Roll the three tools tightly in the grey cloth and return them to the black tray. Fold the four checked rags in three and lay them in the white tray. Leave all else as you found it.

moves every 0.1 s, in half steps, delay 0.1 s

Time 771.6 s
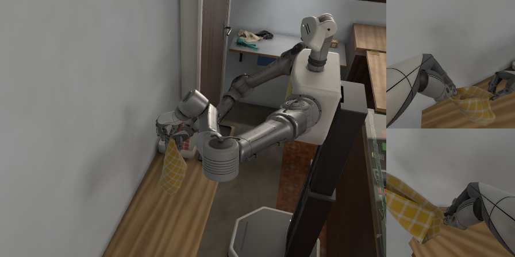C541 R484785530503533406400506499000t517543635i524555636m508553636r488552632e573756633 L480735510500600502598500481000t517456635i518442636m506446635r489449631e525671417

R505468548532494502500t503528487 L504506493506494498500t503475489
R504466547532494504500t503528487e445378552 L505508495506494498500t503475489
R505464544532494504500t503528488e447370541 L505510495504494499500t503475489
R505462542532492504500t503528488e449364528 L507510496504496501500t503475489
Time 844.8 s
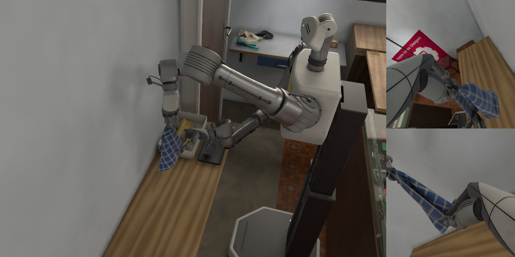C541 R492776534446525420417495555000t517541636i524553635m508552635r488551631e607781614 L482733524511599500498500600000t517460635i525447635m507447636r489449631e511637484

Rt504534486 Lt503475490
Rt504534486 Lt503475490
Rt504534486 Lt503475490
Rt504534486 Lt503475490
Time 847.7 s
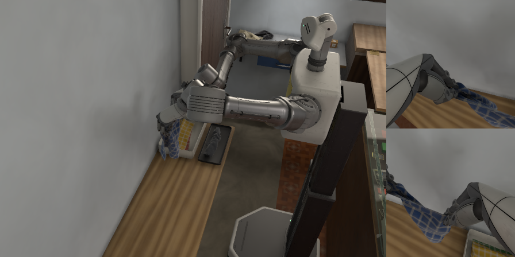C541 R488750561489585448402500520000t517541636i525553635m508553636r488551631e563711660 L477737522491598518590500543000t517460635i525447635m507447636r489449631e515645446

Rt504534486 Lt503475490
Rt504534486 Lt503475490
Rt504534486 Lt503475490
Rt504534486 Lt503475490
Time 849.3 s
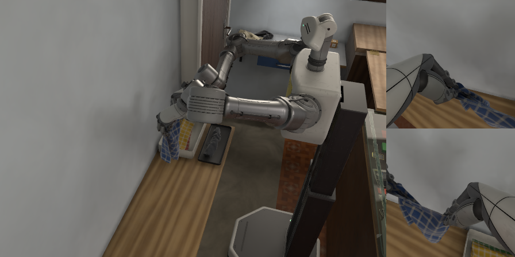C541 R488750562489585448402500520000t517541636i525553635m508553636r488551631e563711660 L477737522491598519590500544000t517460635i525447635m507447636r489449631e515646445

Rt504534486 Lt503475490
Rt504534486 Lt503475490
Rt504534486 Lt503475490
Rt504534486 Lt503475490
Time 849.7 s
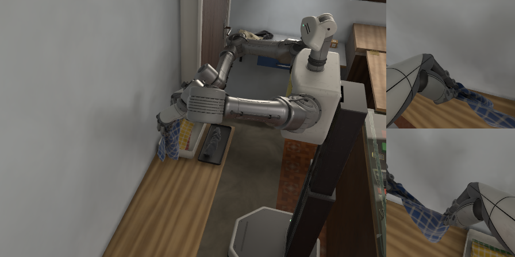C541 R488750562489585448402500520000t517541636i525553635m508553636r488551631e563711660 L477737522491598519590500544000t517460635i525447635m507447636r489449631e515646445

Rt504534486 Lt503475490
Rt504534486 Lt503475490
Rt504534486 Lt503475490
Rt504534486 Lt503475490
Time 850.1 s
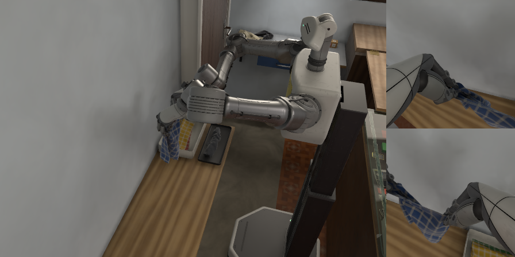C541 R488750562489585448402500520000t517541636i525553635m508553636r488551631e563711660 L477737522491598519590500544000t517460635i525447635m507447636r489449631e515646445

Rt504534486 Lt503475490
Rt504534486 Lt503475490
Rt504534486 Lt503475490
Rt504534486 Lt503475490
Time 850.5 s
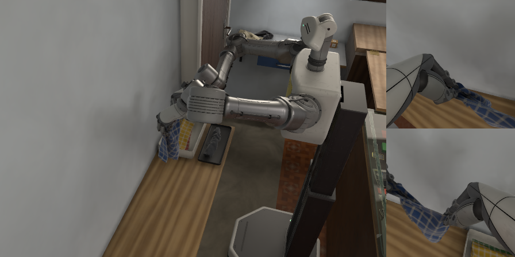C541 R488750562489585448402500520000t517541636i525553635m508553636r488551631e563711660 L477737522491598519590500544000t517460635i525447635m507447636r489449631e515646445

Rt504534486 Lt503475490
Rt504534486 Lt503475490
Rt504534486 Lt503475490
Rt504534486 Lt503475490
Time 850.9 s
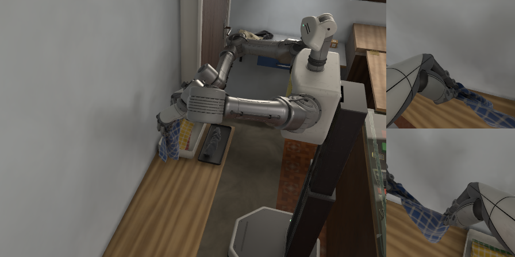C541 R488750562489585448402500520000t517541636i525553635m508553636r488551631e563711660 L477737522491598519590500544000t517460635i525447635m507447636r489449631e515646445

Rt504534486 Lt503475490
Rt504534486 Lt503475490
Rt504534486 Lt503475490
Rt504534486 Lt503475490
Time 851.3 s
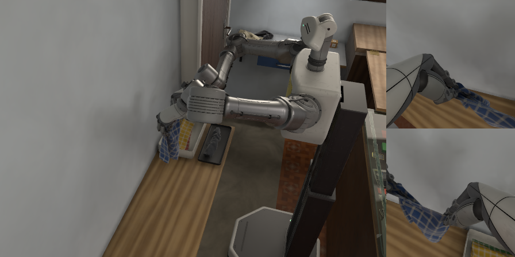C541 R488750562489585448402500520000t517541636i525553635m508553636r488551631e563711660 L477737522491598519590500544000t517460635i525447635m507447636r489449631e515646445

Rt504534486 Lt503475490
Rt504534486 Lt503475490
Rt504534486 Lt503475490
Rt504534486 Lt503475490
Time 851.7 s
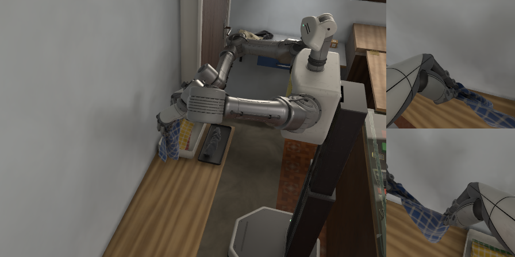C541 R488750562489585448402500520000t517541636i525553635m508553636r488551631e563711660 L477737522491598519590500544000t517460635i525447635m507447636r489449631e515646445

Rt504534486 Lt503475490
Rt504534486 Lt503475490
Rt504534486 Lt503475490
Rt504534486 Lt503475490
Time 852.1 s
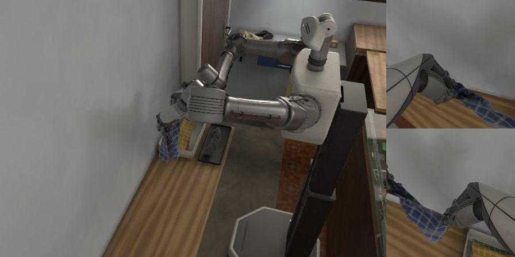C541 R488750562489585448402500520000t517541636i525553635m508553636r488551631e563711660 L477737522491598519590500544000t517460635i525447635m507447636r489449631e515646445

Rt504534486 Lt503475490
Rt504534486 Lt503476490m499508496
R502490499504498499500t504534486 L503498497501502502500t501483494i498506497m499502498r500494501
R499480498508498498500t504534486 L505500497502502501500t499500498i500491500m500487500r500484501
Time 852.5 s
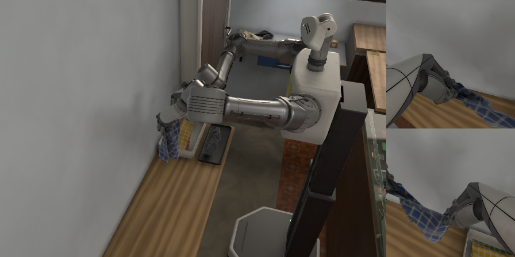C541 R488750562489585448402500520000t517541636i525553635m508553636r488551631e563711660 L477737522491598519590500543000t517460634i525447635m507447636r489449631e515646445

R499474496510496499500t504534486 L505504495505502503500t498514500i501480501m500480501r500480501
R497472497514494498500t504534486 L504506493507504504500t497518500i500480500m500477500r500481499
R498470499516492498500t504534486 L506508492510504506500i499485500m500487500
R498470501518492497500t504534486 L506510490512502505500t499506500m500495499
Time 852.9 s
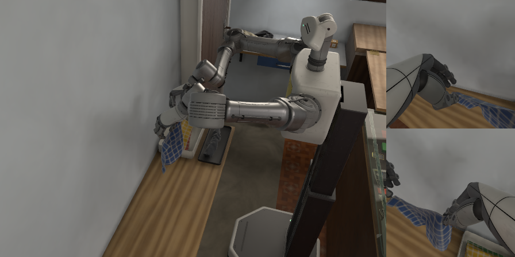C541 R487745561492589456401499517000t517541636i525553635m508553636r488551631e560704659 L477738521489597523591500541030t515473634i526427636m506425636r488426632e516648442

R497472505522492496500t504534486 L508516492514504505500t500501500
R498472507524492498500t504534486 L510518491517504508500e507546455
R498472507526490497500t504534486 L511522489521504509500e511560447
R496472509531488498500t504534486e479434477 L511524487523504508500e515560448
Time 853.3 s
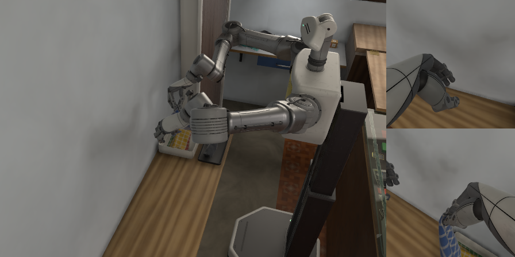C541 R486740563496596471401499510000t517541636i525553635m508553636r488551631e555693656 L478741519485593534592500539036t514475634i524423636m506423635r488423631e517655434

R497472511532488498500t504534486 L511524487521504509500
R499474511532488498500t504534486 L511526489523504508500
R499476513531488500500t504534486 L514526490523504508500e520556458
R501478512532488502500t504534486 L514526490523502508500e522562457
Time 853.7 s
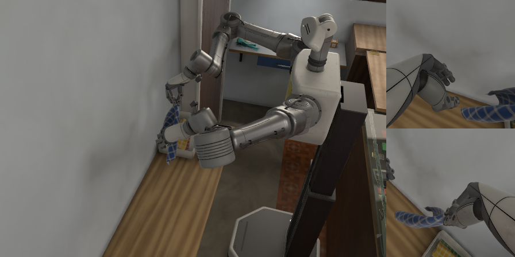C541 R485734566500600494400500501000t517541636i525553635m508553636r488551631e551680651 L480747517481585549593500536036t514475634i524423636m506423635r488423631e521666424

R503480510532488502500t504534486 L514524492523502508500e523562463
R502484508532488502500t504534486 L513524494521502509500e522564467
R502484508532488502500t504534486 L514522498521500509500e520562472
R504486507530488503500t504534486 L518522504521500509500e517564479
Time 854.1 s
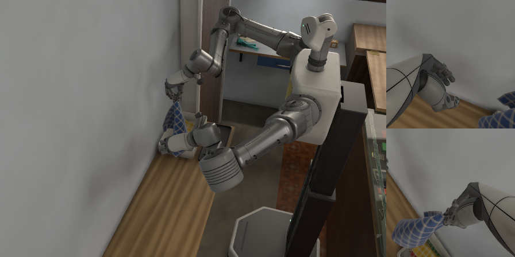C541 R485731569498598518400499492000t517542636i525553635m508553636r488551631e548671645 L482752516477575562594500535036t514475634i524423636m506423635r488423631e526679415

R503486505532488504500t504534486 L523522515521500509500e511572489
R503486505533488506500t504534486 L527522524523500508500e514588492
R505488505533486506500t504534486 L529524532523500508500e522608490
R505488505535486507500t504534486 L530524534523500508500e528616497
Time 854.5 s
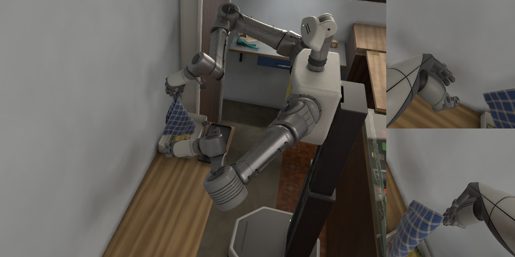C541 R484728571492591540402499482000t517541636i524553635m508553636r488551631e546664638 L486757520473563573594500535036t514475634i524423636m506423635r488423631e530695411

R505490505533486508500t504534486 L531522537523498508500e530618504
R505490505531486508500t504534486 L531522539523498508500e532614512
R506490507531488508500t504534486 L532520541521498509500e534608518
R506492507529490509500t504534486 L530518542519498509500e533598524
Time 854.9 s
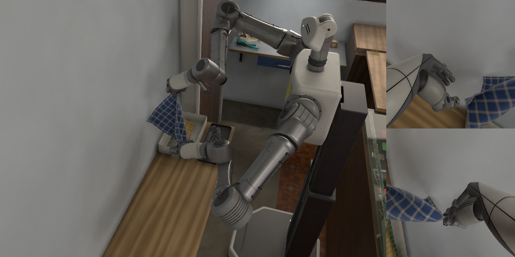C541 R484725572482578560404499471000t517542636i525553635m508553636r488551631e544660632 L492761527469548582593500536036t514475634i524423636m506423635r488423631e536720411

R505494505525490508500t504534486 L527518538516498506500e533586524
R505496503520490507500t504534486 L524514535514500505500e531572523
R505496505516494506500t504534486 L520510528512500505500e526556520
R503496505509496504500t504534486 L516506521507500504500e519540516
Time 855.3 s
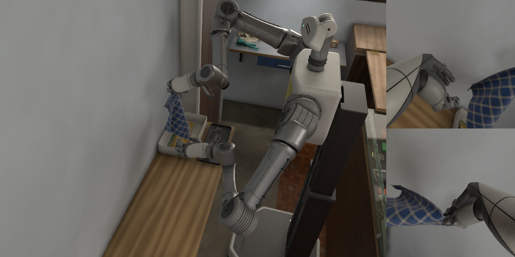C541 R485724574473564572407500464000t517541636i525553635m508553636r488551631e543657627 L497765535466537586593500536036t514475634i524423636m506423635r488423631e544738416

R502498501505496503500t504534486 L509502512
Rt504534486 L505500505502500499500
Rt504534486 L502498501
Rt504534486
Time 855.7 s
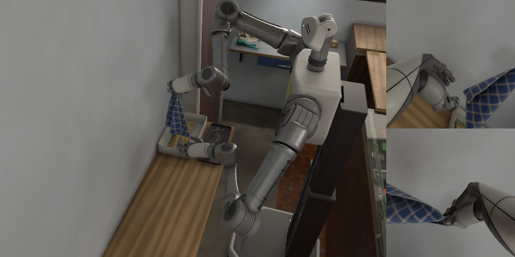C541 R484724574470561573407499463000t517541636i525553635m508553636r488551631e543656626 L499765537466535587593500537036t514475634i524423636m506423635r488423631e546744418

Rt504534486
R505498503t504534486
Rt504534486
Rt504534486
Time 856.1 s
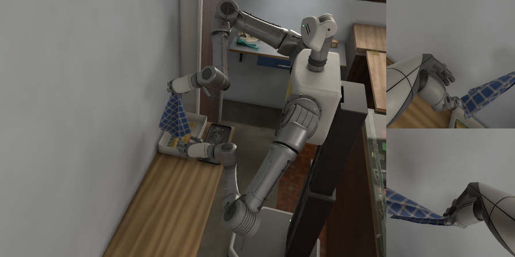C541 R485724574470561573407500463000t517541636i525553635m508553636r488551631e543656626 L499765537466534587593499536036t514475634i524423636m506423635r488423631e546744418

Rt504534486
Rt504534486
Rt504534486
Rt504534486
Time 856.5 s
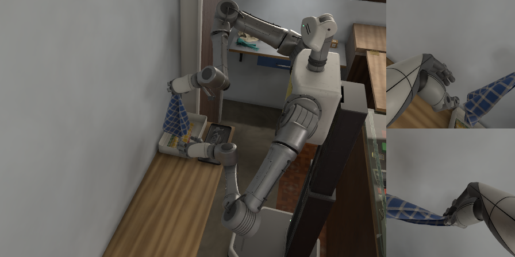C541 R485724574470561573407500463000t517542636i524553635m508553636r488551631e543656626 L499765537466534587593499536036t514475634i524423636m506423635r488423631e546744418

Rt504534486
Rt504534486
Rt504534486
Rt504534486
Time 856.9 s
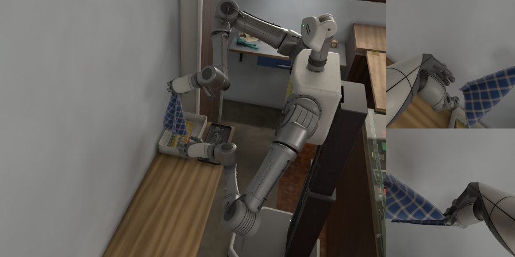C541 R485724574470561573407500463000t517542636i524553635m508553636r488551631e543656626 L499765537466534587593499536036t514475634i524423636m506423635r488423631e546744418

Rt504534486
Rt504534486
Rt504534486
Rt504534486
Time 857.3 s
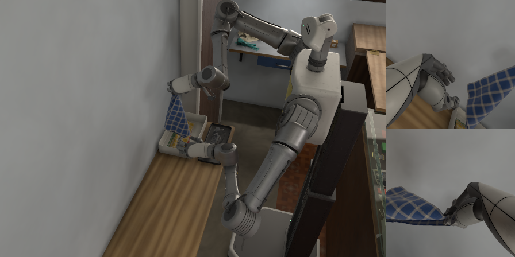C541 R485724574470561573407500463000t517542636i524553635m508553636r488551631e543656626 L499765537466534587593499536036t514475634i524423636m506423635r488423631e546744418

Rt504534486
Rt504534486
Rt504534486
Rt504534486
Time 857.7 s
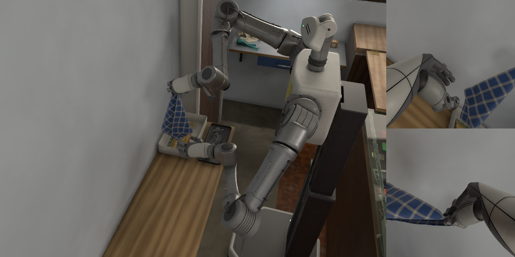C541 R485724574470561573407500463000t517542636i524553635m508553636r488551631e543656626 L499765537466534587593499536036t514475634i524423636m506423635r488423631e546744418

Rt504534486
Rt504534486
Rt504534486
Rt504534486
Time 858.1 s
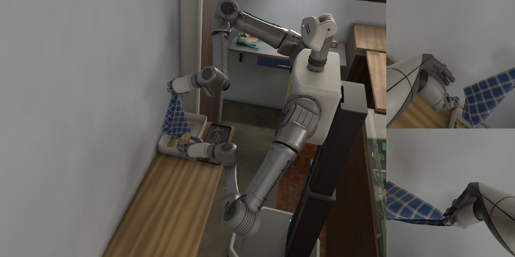C541 R485724574470561573407500463000t517542636i524553635m508553636r488551631e543656626 L499765537466534587593499536036t514475634i524423636m506423635r488423631e546744418

Rt504534486
Rt504534486
Rt504534486
Rt504534486
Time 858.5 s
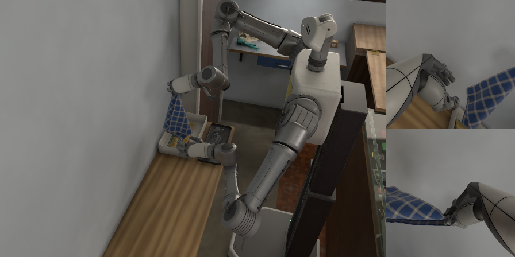C541 R485724574470561573407500463000t517542636i525553635m508553636r488551631e543656626 L499765537466534587593499536036t514475634i524423636m506423635r488423631e546744418

Rt504534486
Rt504534486
Rt504534486
Rt504534486
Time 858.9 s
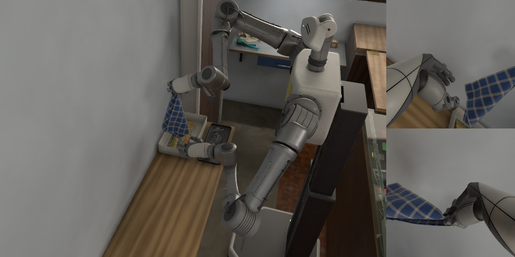C541 R485724574470561573407500463000t517542636i525553635m508553636r488551631e543656626 L499765537466534587593499536036t514475634i524423636m506423635r488423631e546744418

Rt504534486
Rt504534486
Rt504534486
Rt504534486
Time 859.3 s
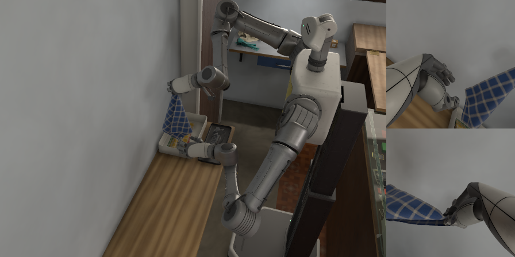C541 R485724574470561573407500463000t517542636i524553635m508553636r488551631e543656626 L499765537466534587593499536036t514475634i524423636m506423635r488423631e546744418

Rt504534486
Rt504534486
Rt504534486
Rt504534486
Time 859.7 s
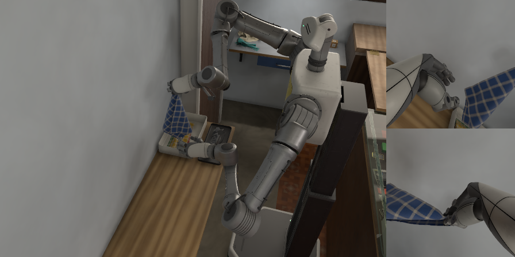C541 R485724574470561573407500463000t517542636i524553635m508553636r488551631e543656626 L499765537466534587593499536036t514475634i524423636m506423635r488423631e546744418

Rt504534486
Rt504534486
Rt504534486
Rt504534486
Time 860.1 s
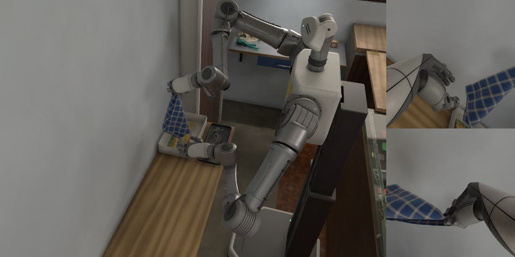C541 R485724574470561573407500463000t517542636i524553635m508553636r488551631e543656626 L499765537466534587593499536036t514475634i524423636m506423635r488423631e546744418

Rt504534486
Rt504534486
Rt504534486
Rt504534486
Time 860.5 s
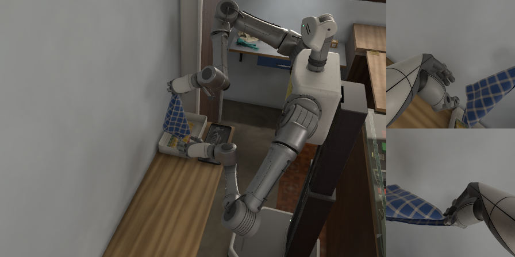C541 R485724574470561573407500463000t517542636i524553635m508553636r488551631e543656626 L499765537466534587593499536036t514475634i524423636m506423635r488423631e546744418

Rt504534486
Rt504534486
Rt504534486
Rt504534486
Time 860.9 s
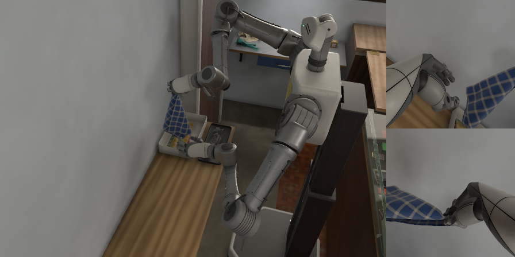C541 R485724574470561573407500463000t517542636i524553635m508553636r488551631e543656626 L499765537466534587593499536036t514475634i524423636m506423635r488423631e546744418

Rt504534486
Rt504534486
Rt504534486
Rt504534486
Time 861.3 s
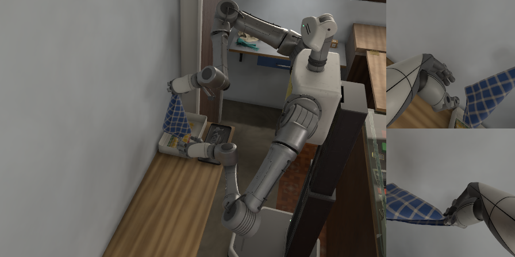C541 R485724574470561573407500463000t517542636i524553635m508553636r488551631e543656626 L499765537466534587593499536036t514475634i524423636m506423635r488423631e546744418

Rt504534486
Rt504534486
Rt504534486
Rt504534486
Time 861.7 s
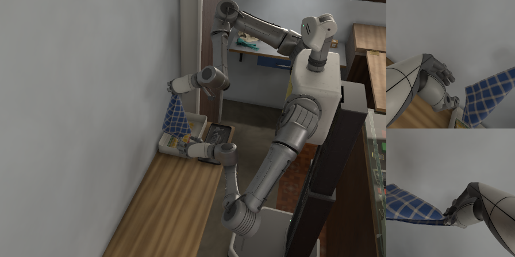C541 R485724574470561573407500463000t517542636i524553635m508553636r488551631e543656626 L499765537466534587593499536036t514475634i524423636m506423635r488423631e546744418

Rt504534486
Rt504534486
Rt504534486
Rt504534486
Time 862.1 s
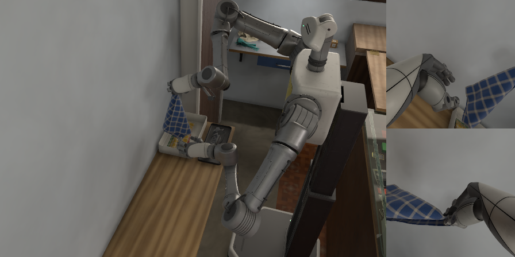C541 R485724574470561573407500463000t517542636i524553635m508553636r488551631e543656626 L499765537466534587593499536036t514475634i524423636m506423635r488423631e546744418

Rt504534486
Rt504534486
Rt504534486
R504498501t504534486 L501500502501502502500
R506498500500496500500t504534486 L497500503500508500500e506496492
R508498500500492500500t504534486 L493500504502516499500e513494486
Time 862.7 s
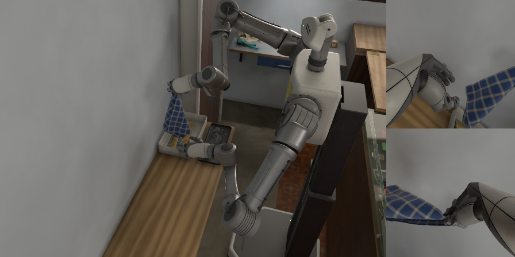C541 R485724574470561573407500462000t517542636i524553635m508553636r488551631e543656626 L498766537467534588594500535036t514475634i524423636m506423635r488423631e546744418

R510498499500488500500t504534486 L488498503504520499500e514492482
R510498497500486500500t504534486 L486500504504524499500e514492482
R510498497500486500500t504534486 L485500504503528497500e512492484
R510498499500484500500t504534486 L481502505503530497500e510494489
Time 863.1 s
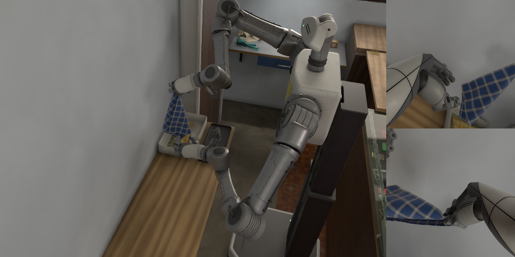C541 R486723573463561570411500454000t517541636i524553635m508553636r488551631e544656629 L496766539482532593598498519036t514475634i524423636m506423635r488423631e549742414

R512498499500482500500t504534486 L479502506503532497500e505498497
R514498498500482500500t504534486 L479502506503534497500e503506503
R514500498500482500500t504534486 L479502506503536497500e496510509
R512498499498480501500t504534486 L477500506503538495500e481502515
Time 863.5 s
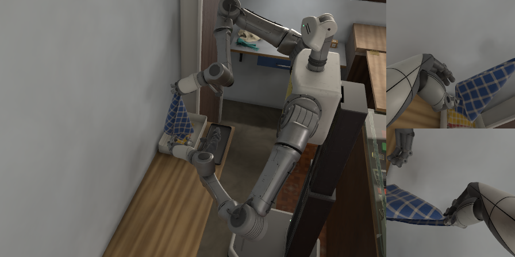C541 R487724572455561565418500443000t517541636i524553635m508553636r488551631e546655633 L492767540507530595600495494036t514475634i524423636m506423635r488423631e551742413

R514498496498480501500t504534486 L475500509503538495500e463490518
R512498499500482500500t504534486 L476500511501536496500e450478522
R512500499499480498500t504534486 L477500508501534498500e440468524
R512498499499480498500t504534486 L479502508501534496500e435460529
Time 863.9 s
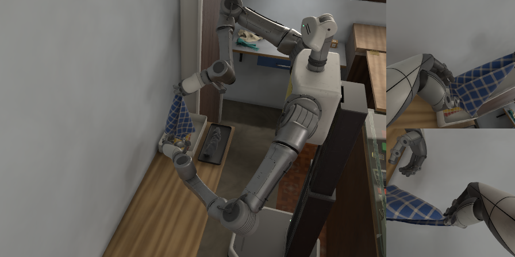C541 R489723571445561557428500431000t517541636i524553635m508553636r488551631e549656639 L487767542534527590594492466036t514475634i524423636m507423635r488423631e545741417

R514500498500482500500t504534486 L480500509501532496500e434460534
R512498499500484500500t504534486 L480498509499530496500e440470541
R510498499500484500500t504534486 L484500508499528496500e447478543
R510498499498486501500t504534486 L486500508499524498500
